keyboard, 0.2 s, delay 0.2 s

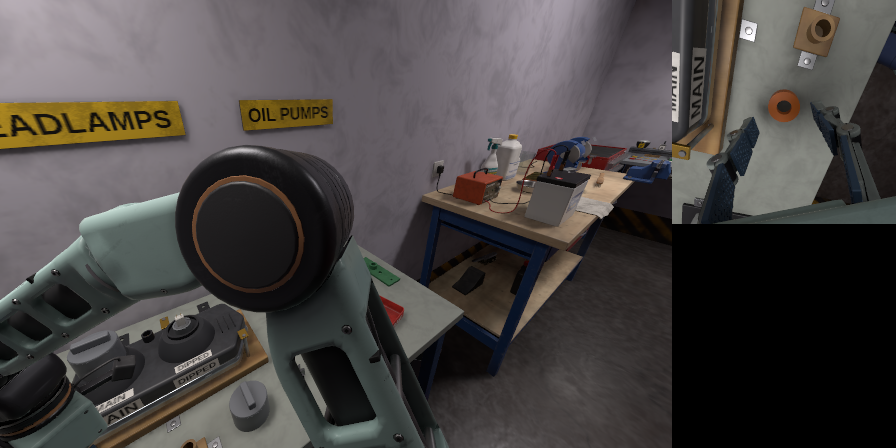R -351 513 181, 0 100 0, 92 0 -39, 70. Base. Camera 593, 0 44 90, 100 0 0

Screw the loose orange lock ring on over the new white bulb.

> f19
